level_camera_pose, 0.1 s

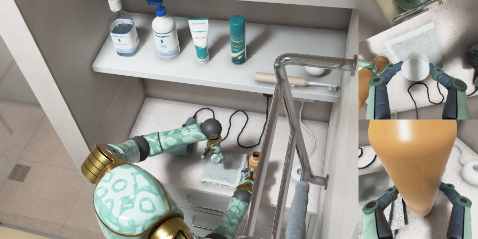R 90 1388 860, 34 40 85, 93 0 -37, 42, tips 0 -27 96, 0 26 96. L -49 1329 886, 0 100 0, -75 0 67, 26, tips 0 16 95, 0 -21 96. Camera 1465, -10 77 63, 99 13 0
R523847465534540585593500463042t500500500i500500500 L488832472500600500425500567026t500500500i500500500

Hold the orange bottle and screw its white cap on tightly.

R522847465534540585593500463027t500538479i500452461 L500824470500600501425500566011t500469478i500546456
